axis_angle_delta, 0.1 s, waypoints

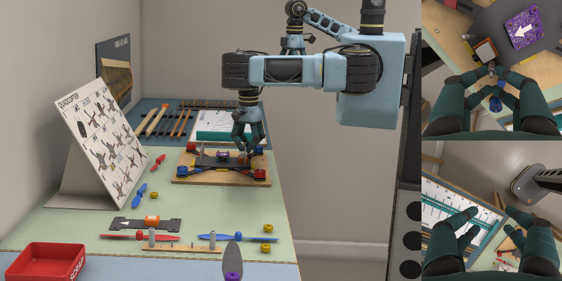R 326 -424 254, 0 0 -100, -70 71 0, 42, tips 19 -29 131, 19 29 131, -19 29 131, -19 -29 131. L 391 -58 59, -2 0 -100, 97 -26 -2, 6, tips 18 11 130, 19 -12 131, -19 -6 128, -19 6 128. Base. Camera 9 1534 509, 29 -92 -26, -95 -31 2

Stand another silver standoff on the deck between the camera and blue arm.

right position: 0.0 0.0 0.0; thumb: 0.0 -0.1 0.1; index: 0.0 0.0 0.0; middle: 0.0 0.0 0.0; ring: 0.0 0.0 0.0
left position: 0.0 -0.1 0.1; rotation: 0.49 -0.47 0.73 0.8; gripper: 0.0; thumb: 0.0 -0.1 0.0; index: 0.0 -0.1 0.0; middle: 0.0 -0.1 0.0; ring: 0.0 -0.1 0.0
base: 0.0 0.0 0.0
